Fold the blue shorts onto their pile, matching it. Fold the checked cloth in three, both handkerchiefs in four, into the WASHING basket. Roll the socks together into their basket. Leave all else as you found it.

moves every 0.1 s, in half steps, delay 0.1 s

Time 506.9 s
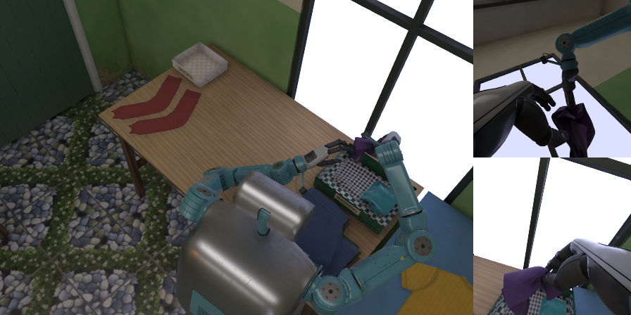C555 R630796476483589542582489556000t517540624i521555625m505555624e635789378 L599803471591528529474596488054t515488624i521418625m504419625e489850473

L531498501506486495500e540508473
L528498504503492497500
L528498507
L526498508501500497500
L524500509
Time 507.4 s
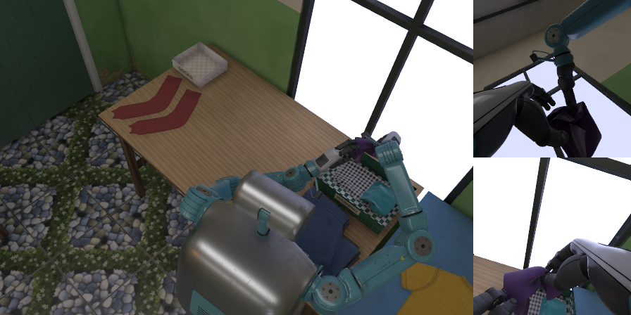C555 R630796476483589542582489556000t517540624i521555625m505555624e635789378 L608802472588523540479597490057t515489624i521417625m504417625e500853465

L522500510
L522500510502500499500
L518500510501500497500
L515500509
L510500508
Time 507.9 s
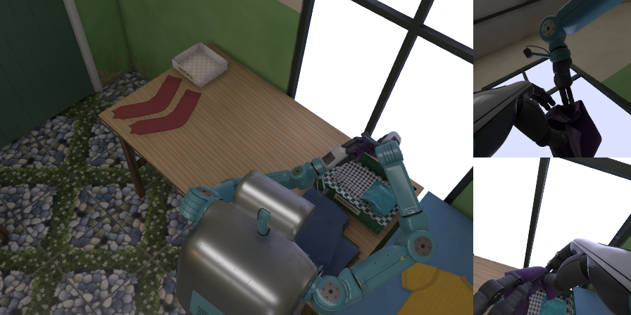C555 R630796476483589542582489556000t517540624i521555625m505555624e635789378 L614802475589521541481598491057t515489624i521417625m504417625e504852463

L508498507
hold
hold
hold
Lt501497500i500501500m500501500
L500498500t501492500i500505500m500502500
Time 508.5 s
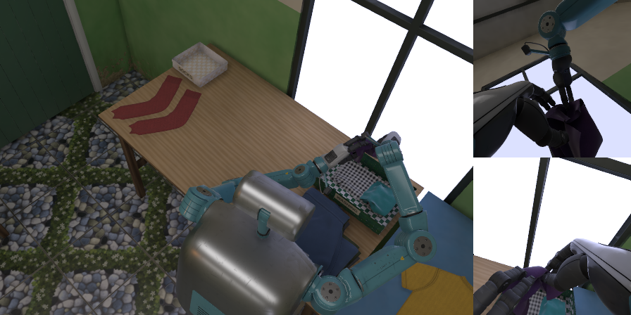C555 R630796476483589542582489556000t517540624i521555625m505555624e635789378 L615802476589521541481598491057t515489624i521417625m504417625e505852463

Lt500496500m500505500
L499496498t500495500m500502500
L497496499t500499500m500502500
Lt500496500i500505500m500505500
L500498500
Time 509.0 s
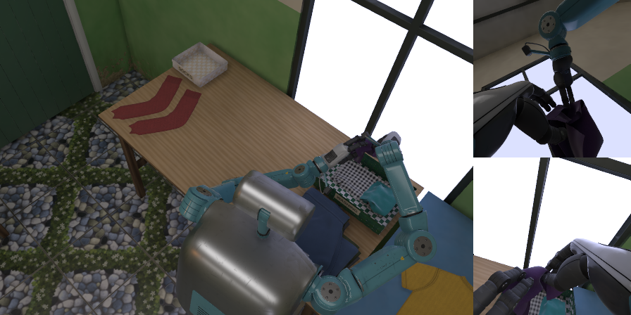C555 R630796476483589542582489556000t517540624i521555625m505555624e635789378 L615801476589521541481598491046t515483624i521423625m504421625e505851464

L500496500t500496500i500505500m500505500
Lt500496500i500505500m500505500
L499498498t500496500m500505500
Lt500495499i500504499m500502499
Lt500499500i500501500m500502500
